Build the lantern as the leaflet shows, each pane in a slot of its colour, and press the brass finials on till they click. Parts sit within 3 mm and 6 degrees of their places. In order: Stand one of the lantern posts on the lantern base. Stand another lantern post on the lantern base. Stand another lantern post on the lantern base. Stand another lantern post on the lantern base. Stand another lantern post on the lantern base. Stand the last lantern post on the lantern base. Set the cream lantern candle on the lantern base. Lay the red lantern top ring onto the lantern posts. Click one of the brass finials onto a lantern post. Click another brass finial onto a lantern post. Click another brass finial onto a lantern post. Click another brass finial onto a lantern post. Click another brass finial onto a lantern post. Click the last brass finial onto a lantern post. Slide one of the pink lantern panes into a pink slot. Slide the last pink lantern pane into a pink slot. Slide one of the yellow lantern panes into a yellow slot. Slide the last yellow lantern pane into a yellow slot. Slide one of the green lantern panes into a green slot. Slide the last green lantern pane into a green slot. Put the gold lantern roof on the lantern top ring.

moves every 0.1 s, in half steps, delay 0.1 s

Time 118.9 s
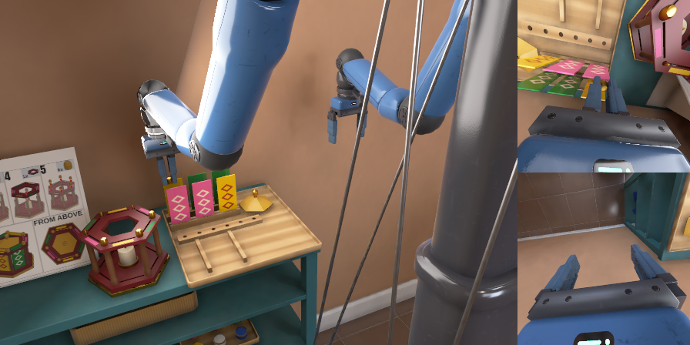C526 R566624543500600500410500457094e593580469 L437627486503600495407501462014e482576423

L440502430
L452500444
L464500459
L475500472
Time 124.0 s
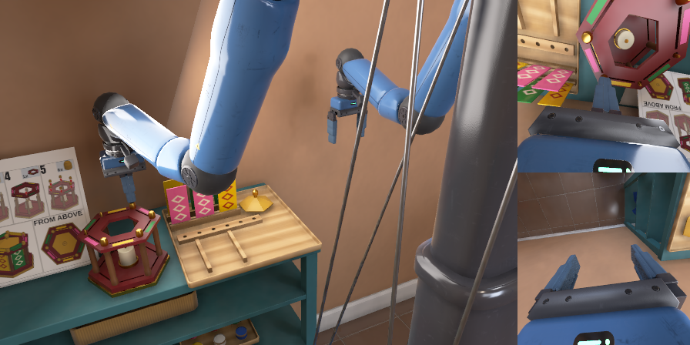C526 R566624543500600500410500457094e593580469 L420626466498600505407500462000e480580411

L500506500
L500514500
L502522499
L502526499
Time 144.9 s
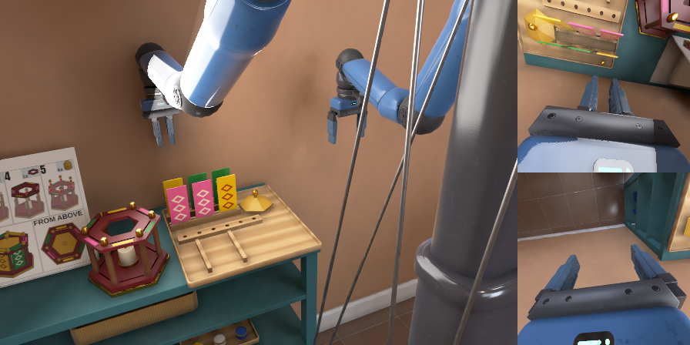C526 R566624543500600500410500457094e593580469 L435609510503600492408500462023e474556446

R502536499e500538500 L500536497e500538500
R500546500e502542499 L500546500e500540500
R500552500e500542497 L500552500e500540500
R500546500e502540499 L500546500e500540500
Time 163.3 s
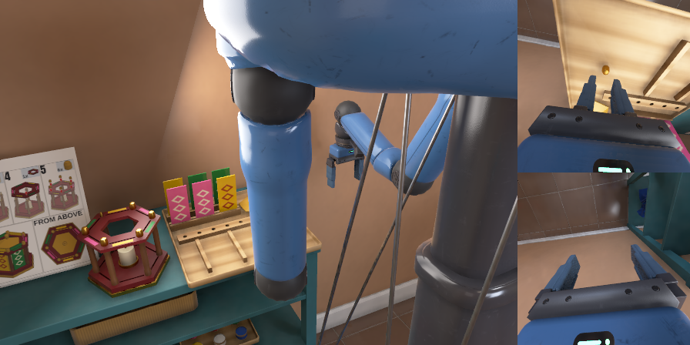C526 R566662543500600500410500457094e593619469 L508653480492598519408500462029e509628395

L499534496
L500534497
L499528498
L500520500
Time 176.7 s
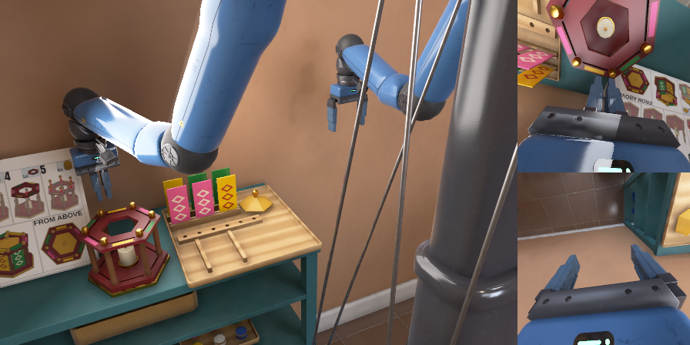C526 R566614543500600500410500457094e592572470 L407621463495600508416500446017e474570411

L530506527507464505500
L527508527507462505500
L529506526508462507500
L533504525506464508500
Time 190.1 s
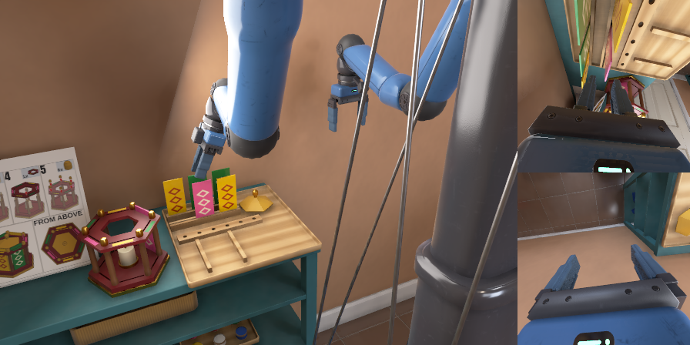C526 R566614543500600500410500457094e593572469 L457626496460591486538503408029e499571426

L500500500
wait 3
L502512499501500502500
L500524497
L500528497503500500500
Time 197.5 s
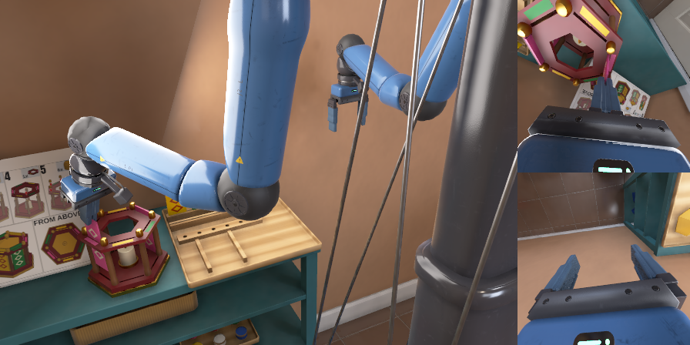C526 R566614543500600500410500457094e593572469 L406622436467591525439500421001e498581390

L502528499
L500520500
L500516500
L500508500
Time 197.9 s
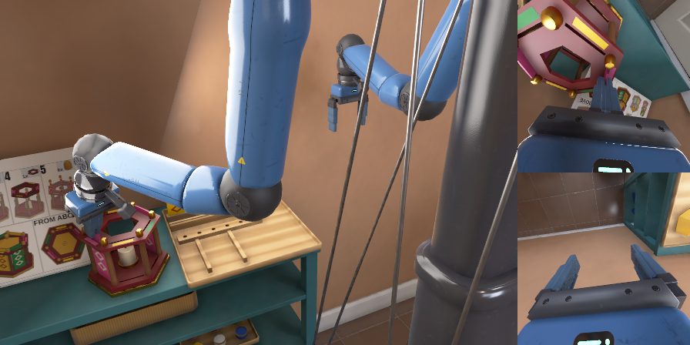C526 R566614543500600500410500457094e593572469 L406630436467591525439500421001e499581389

hold
hold
hold
L500500500500500500512
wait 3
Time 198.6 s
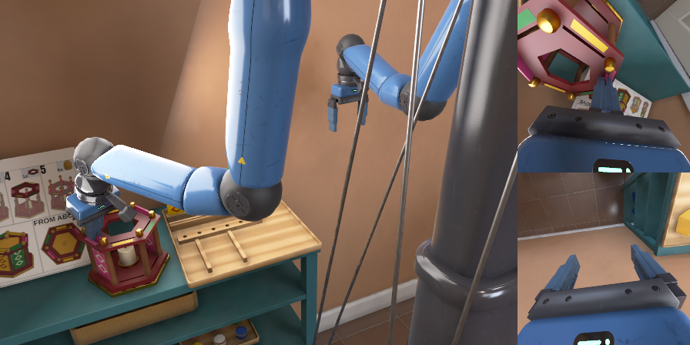C526 R566614543500600500410500457094e593572469 L406631436467591525439500421001e499581389

hold
hold
L502496499
L502484499
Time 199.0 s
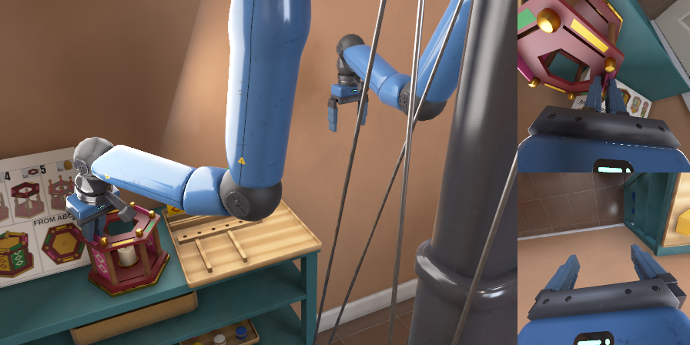C526 R566614543500600500410500457094e593572469 L406631436467591525439500421013e499581389

L504472505500498500500
L523466525500488500500
L543466547501480502516
L559476563500474503500
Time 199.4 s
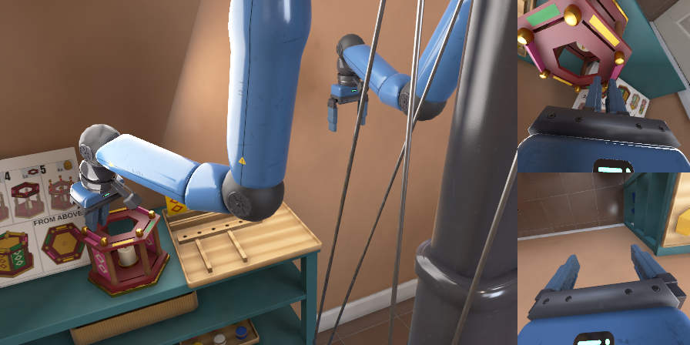C526 R566614543500600500410500457094e593572469 L409625440465591523444500417013e500581389

L568488571500470503500
L570496574503468503500
L569502573503468503500
L569506573501468502500
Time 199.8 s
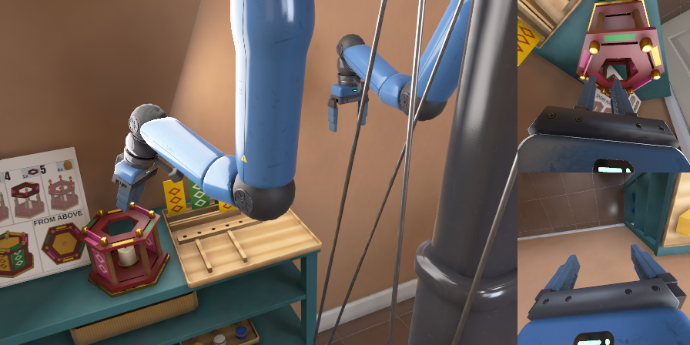C526 R566614543500600500410500457094e593572469 L424622455458590515464499407029e504581390

L570506574501468502500
L570504574501468502500
L569504573500468503500
L572504573500468503500
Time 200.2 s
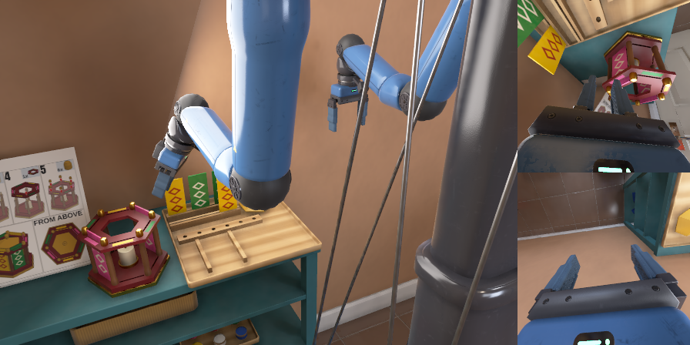C526 R566614543500600500410500457094e592572469 L440624472454589504488498401029e503580396

L572504573500466500500
L572504573500466500500
L571502571500468503500
L570504570500470503500
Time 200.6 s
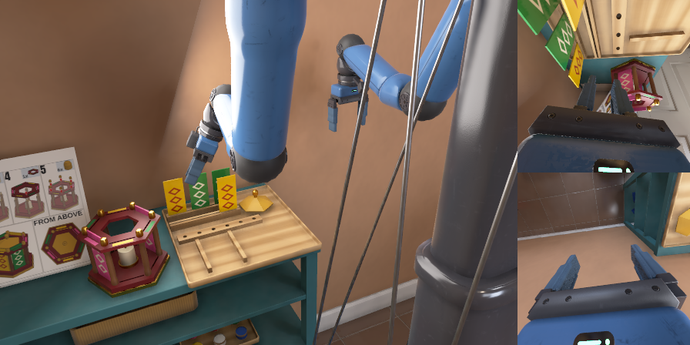C526 R566614543500600500410500457094e593572469 L456625488452587491514498401029e502577413

L566504565500472500500
L553502552500476500500
L539500538500482500500
L527500527500488500500
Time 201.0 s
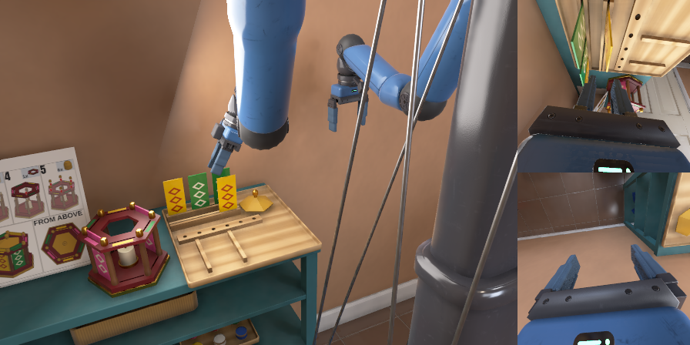C526 R566614543500600500410500457094e593572469 L469625501453587481533497406029e504569431

L518500516500492500500
L510502510
hold
L503500503
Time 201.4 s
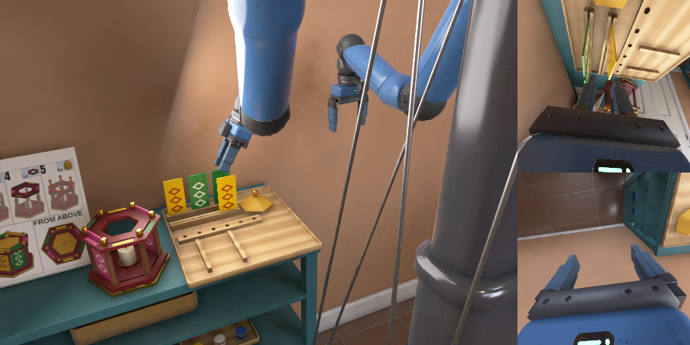C526 R566614543500600500410500457094e593572469 L472626504454586479538497407029e505564438

hold
hold
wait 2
L501502494504498502500
L502504490508498504500
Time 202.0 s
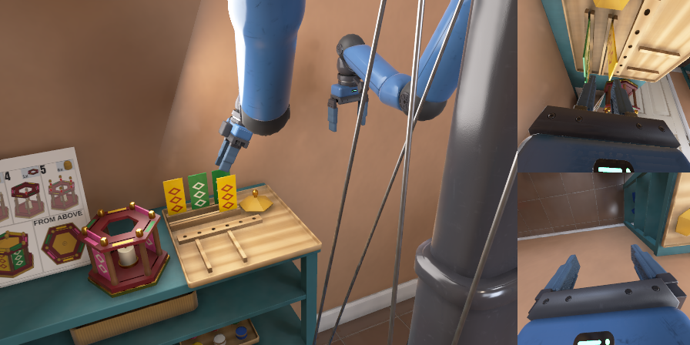C526 R566614543500600500410500457094e593572469 L472626505454586479538497407029e505564438

L506512488511500504500
L506518488511500504500
L502522490507500502500
L500522497
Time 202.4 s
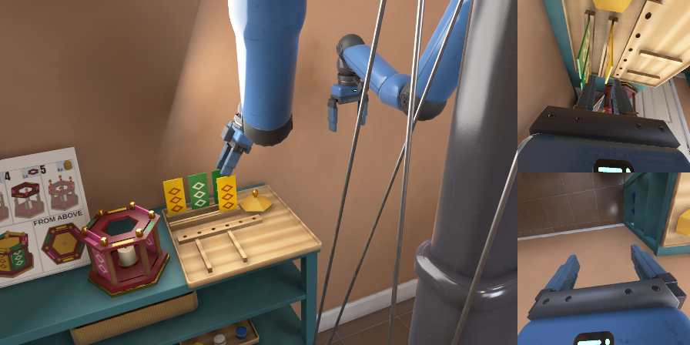C526 R566614543500600500410500457094e593572469 L473628502452587485538505408029e506568432

L499516498
L498508501
hold
hold
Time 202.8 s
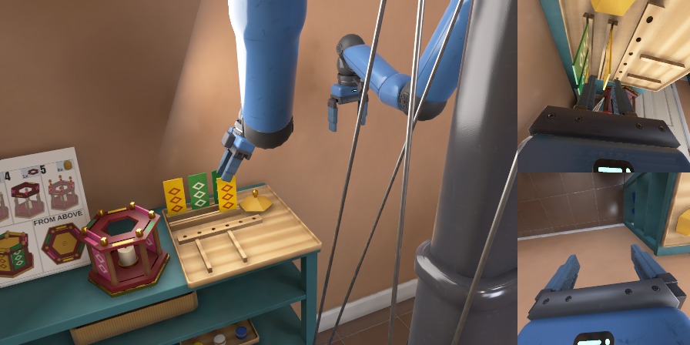C526 R566614543500600500410500457094e593572469 L473632502452587486538506408029e506568432

L502500499500500500470
hold
L500500500
hold
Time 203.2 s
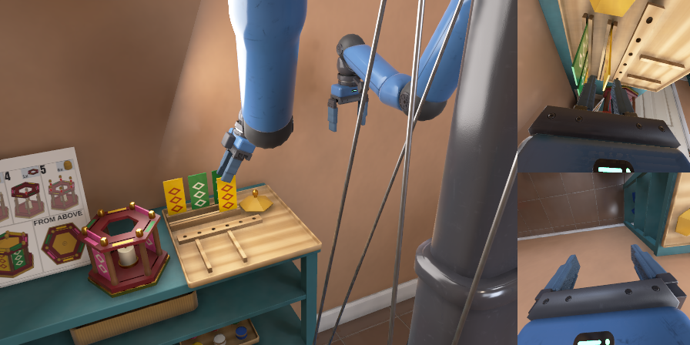C526 R566614543500600500410500457094e593572469 L473632502452587486538506408029e506568432

hold
hold
hold
hold
L500484500
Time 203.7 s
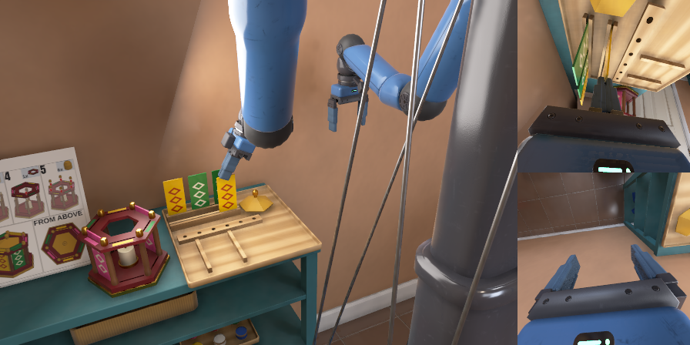C526 R566614543500600500410500457094e593572469 L473632502452587486538506408001e506568432

L500466500
L499454498
L496446495
L480448485
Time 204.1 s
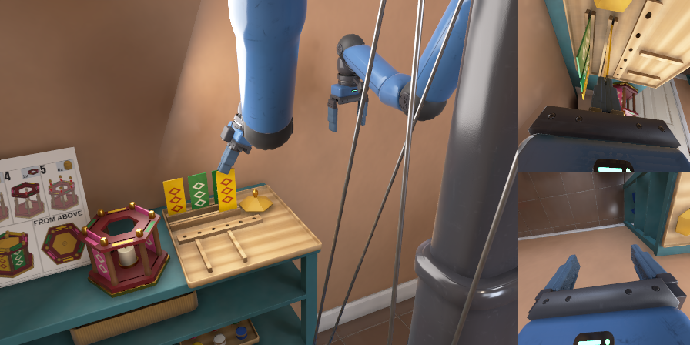C526 R566614543500600500410500457094e593572469 L473626502452587486538506408001e506569431

L459454474
L439456462497500500500
L427452454
L420454449497500500500
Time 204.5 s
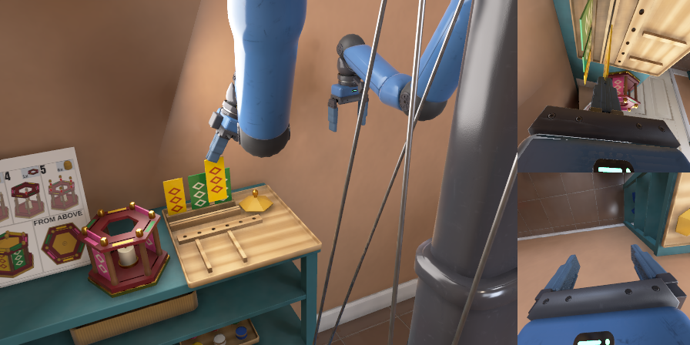C526 R566614543500600500410500457094e593572469 L465615497452587486538505408001e503571426

L419456447
L420456449497500500500
L420454449
L418456450496500501500
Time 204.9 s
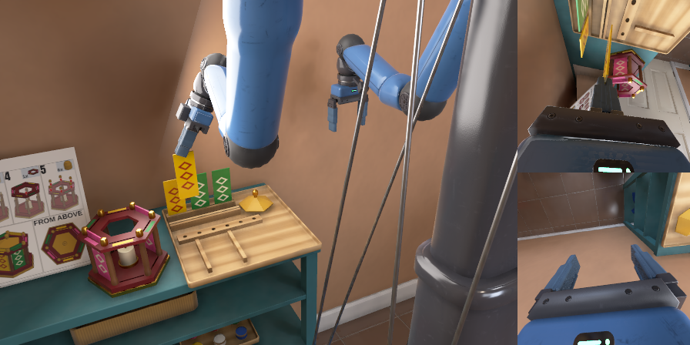C526 R566614543500600500410500457094e592572469 L447605486453587484538504407001e498573421

L419458447
L417458449
L417460449497500500500
L420466449
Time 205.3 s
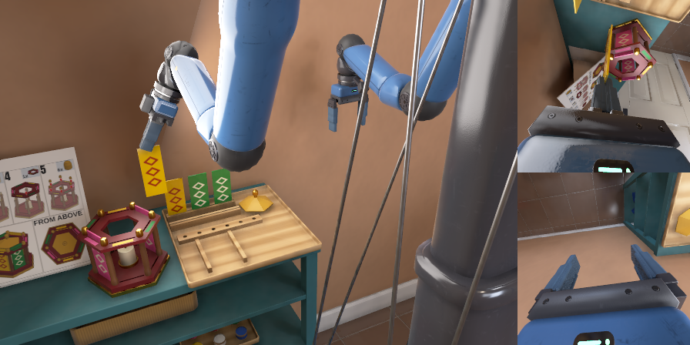C526 R566614543500600500410500457094e593572469 L431597476453587483538502407001e491573418

L425476452
L440494461498500501500
L457510473497500500500
L476518486
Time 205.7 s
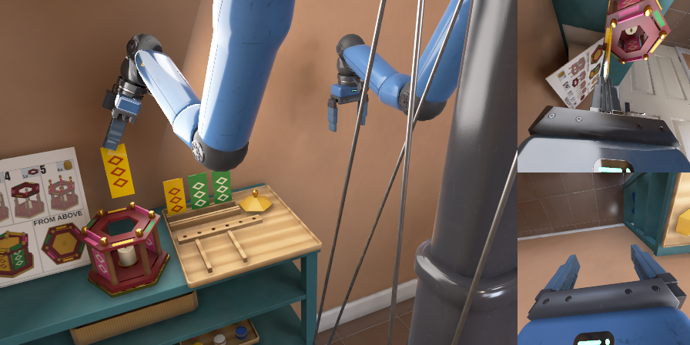C526 R566614543500600500410500457094e593572469 L413591464454587482538501407001e485572417

L491518495
L499514498
L502508499
L502504499
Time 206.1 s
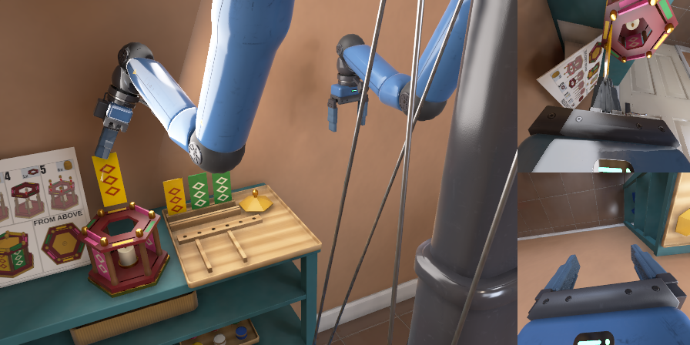C526 R566614543500600500410500457094e593572469 L409595462454587481538500407001e484572415

hold
hold
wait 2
L500506500
L499514498
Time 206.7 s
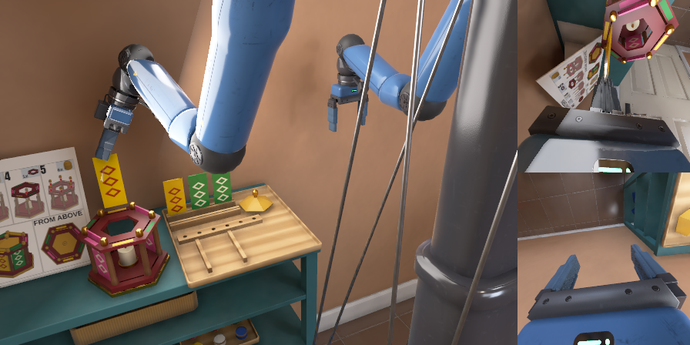C526 R566614543500600500410500457094e593572469 L410596462454587481538500407001e484573415

L499522498
L500524500
L500522500
L500520500
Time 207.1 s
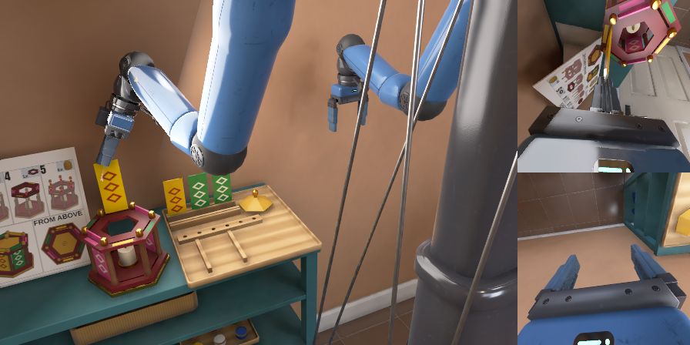C526 R566614543500600500410500457094e593572469 L409600462454587481538500407001e485573414

L500512500
hold
hold
L502512499
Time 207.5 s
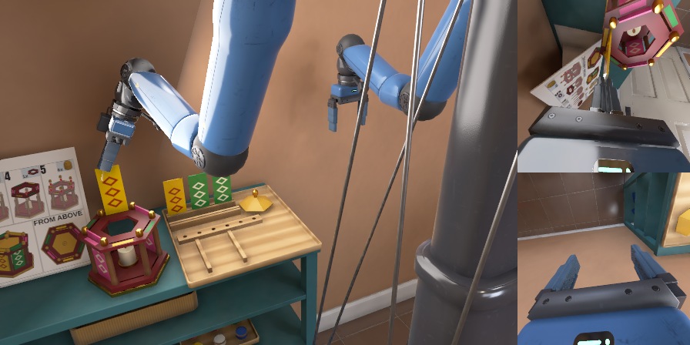C526 R566614543500600500410500457094e593572469 L409603462454587481538500407001e485573414

L500526500
L500542500500498500500
L502556499
L502562499
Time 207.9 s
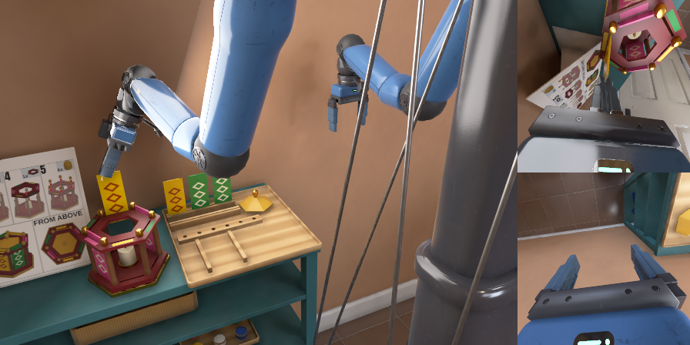C526 R566614543500600500410500457094e593572469 L409608462454587481538500408001e486574413

L500560500
L500556500
L502552499500498500500
L502540499
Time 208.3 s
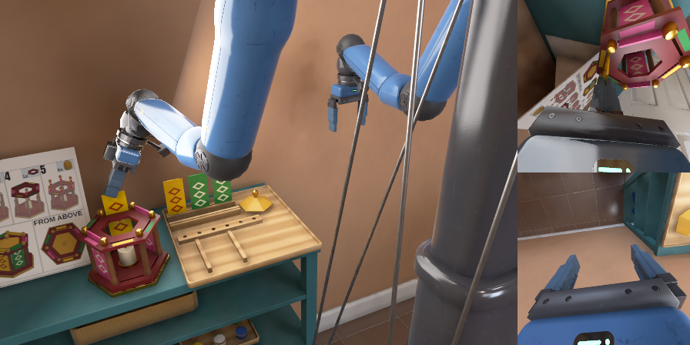C526 R566614543500600500410500457094e593572469 L409622462454587480539499408001e487574412

L500526500
L500520500
L500516500
L500508500
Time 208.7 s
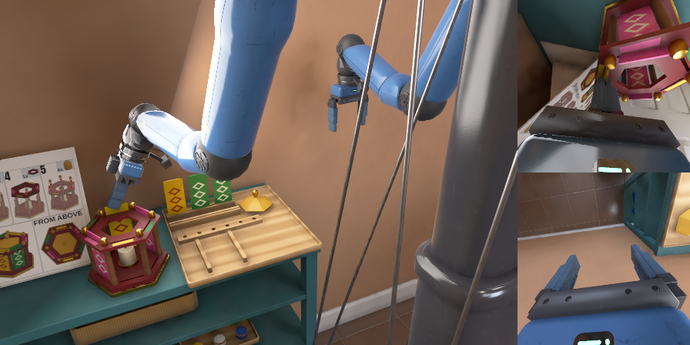C526 R566614543500600500410500457094e593572469 L409629462454587480539499408001e487574412

L500502500
hold
hold
L500500500500500500512
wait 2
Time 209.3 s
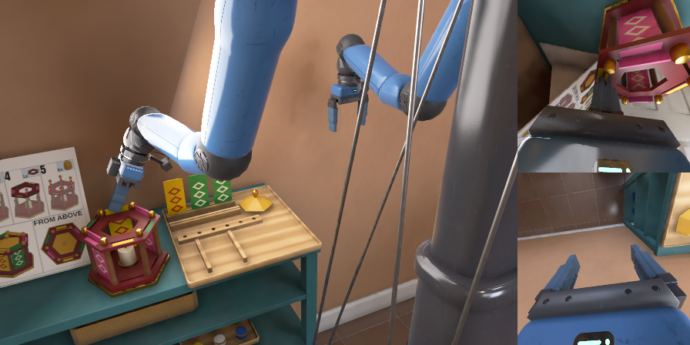C526 R566614543500600500410500457094e593572469 L409630462454587480539499408001e487574412

hold
L500490500
L500476500
L510468512501500502500
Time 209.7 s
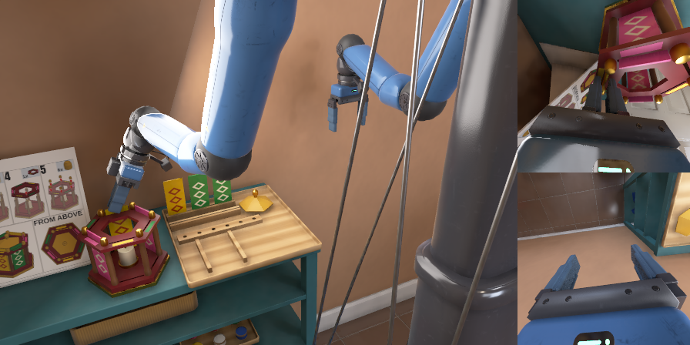C526 R566614543500600500410500457094e593572469 L409630462454587480539499408013e487574412

L526466535
L541472560500500503516
L549484576499500506500
L556498581499502506500
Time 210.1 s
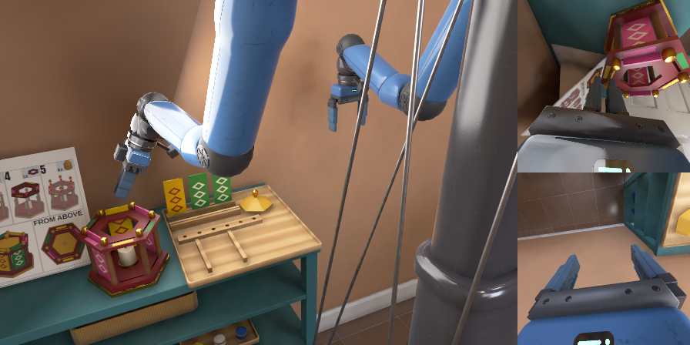C526 R566614543500600500410500457094e593572469 L414623470453586480539501408013e488573415

L557504583499502506500
L554508580499500506500
L552508576499500506500
L544506564
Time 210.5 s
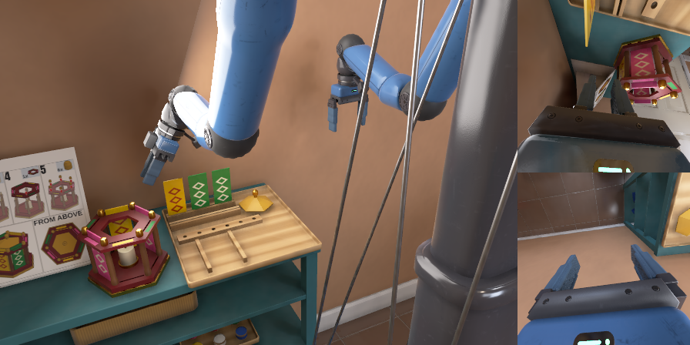C526 R566614543500600500410500457094e592572469 L426624488449584480539502408029e490569427

L535504549501502502500
L522502534501502502500
L516502523
L510502515
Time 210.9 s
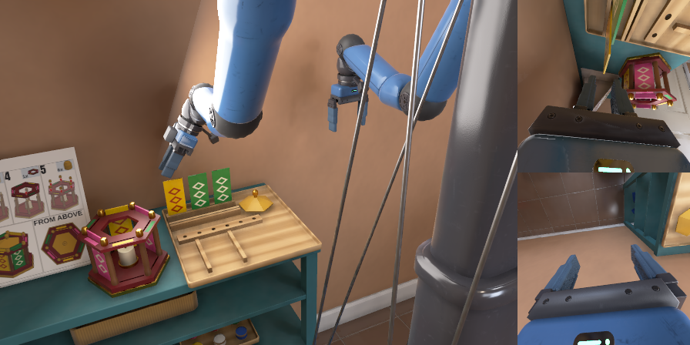C526 R566614543500600500410500457094e593572469 L434625499447582480538502408029e491564436

L505502506500500500500
L503500503
hold
hold
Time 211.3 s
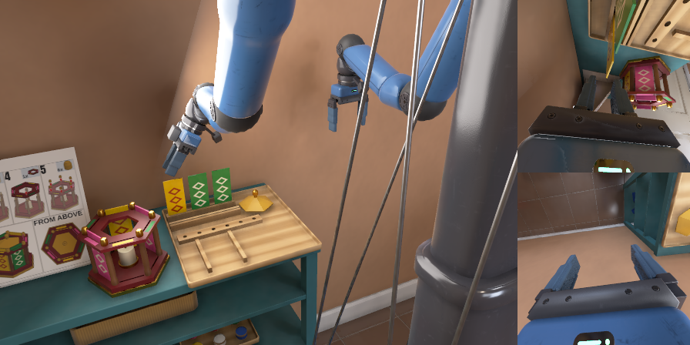C526 R566614543500600500410500457094e593572469 L436625501446582480538502408029e492562438

L499500498
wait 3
L502506496501500502500
L502514493504500502500
L501520494504500502500
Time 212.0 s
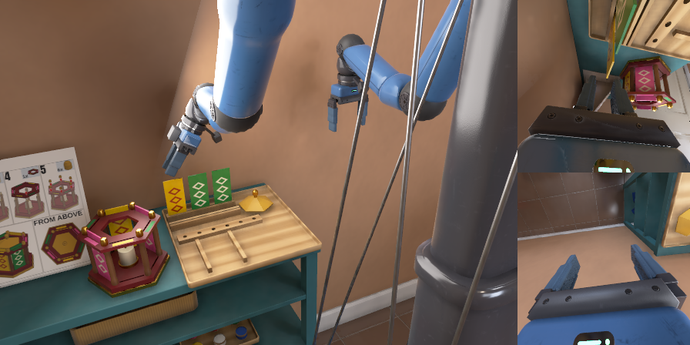C526 R566614543500600500410500457094e593572469 L436626501446582480538503408029e492562438

L499522496
L500520497
L500514500
L498508501
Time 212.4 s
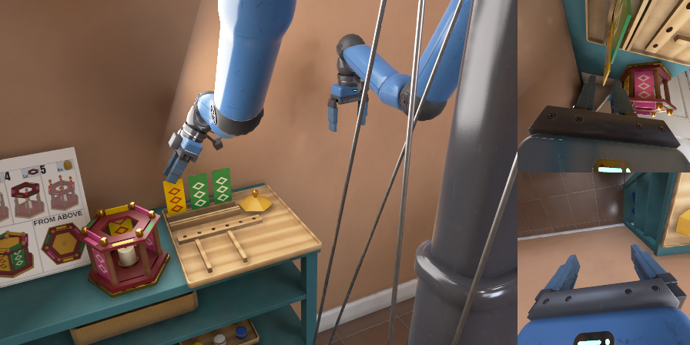C526 R566614543500600500410500457094e593572469 L436630500445582482538505408029e492563437

L500504500
hold
hold
L500500500500500500470
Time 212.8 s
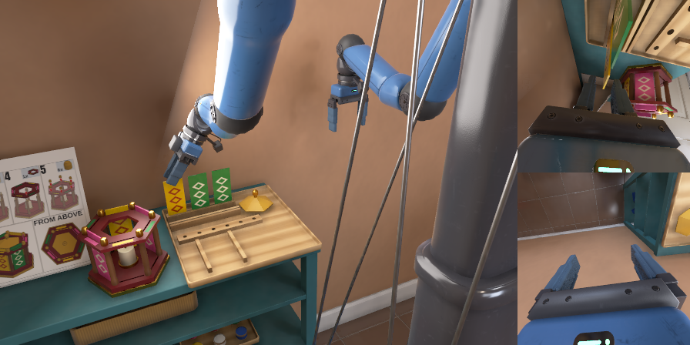C526 R566614543500600500410500457094e593572469 L436632500445582482538505408029e492563437

hold
hold
L500500500
hold
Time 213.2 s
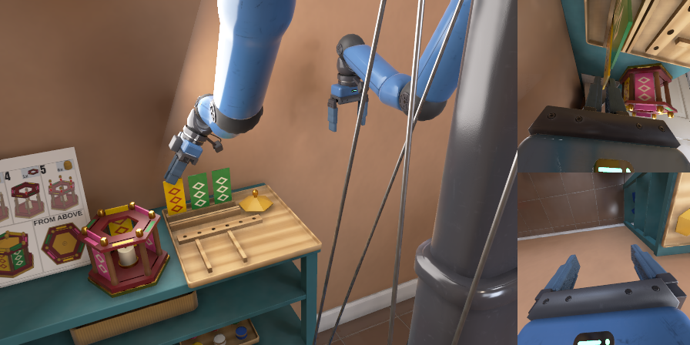C526 R566614543500600500410500457094e593572469 L436632500445582482538505408005e492562438

hold
hold
hold
L500482500
L502464499
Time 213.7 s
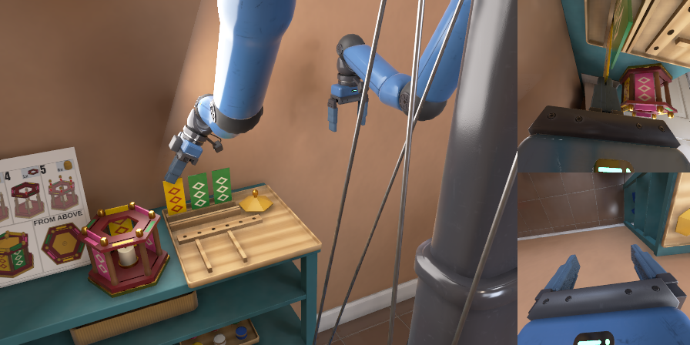C526 R566614543500600500410500457094e593572469 L436632500445582482538505408001e492562438

L504444492
L508430481
L515422462
L520418442
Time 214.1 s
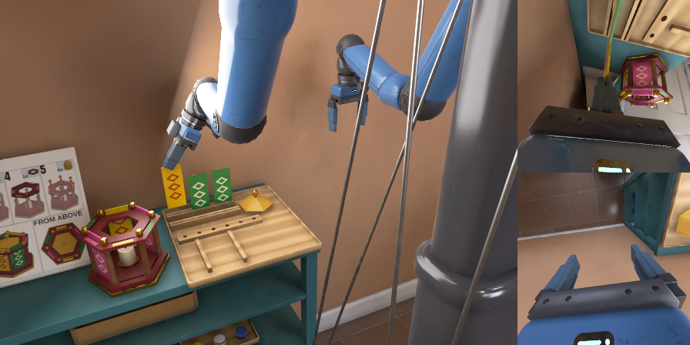C526 R566614543500600500410500457094e593572469 L437619498446582482538505408001e493566433

L517420429
L511424422
L497436410
L483450403497498500500
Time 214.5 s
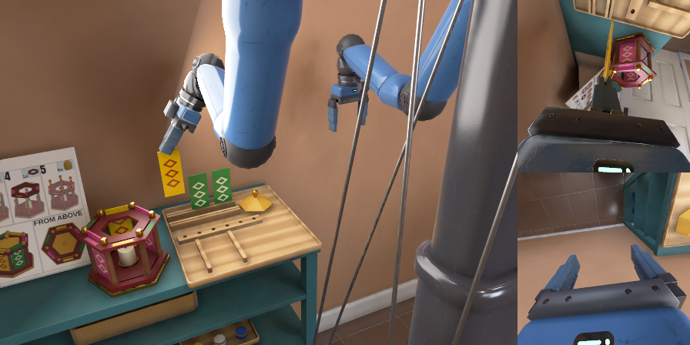C526 R566614543500600500410500457094e593572469 L440601482446582483537506407001e497573421

L472462399494498499500
L465470397
L461476398
L458482398496498498500
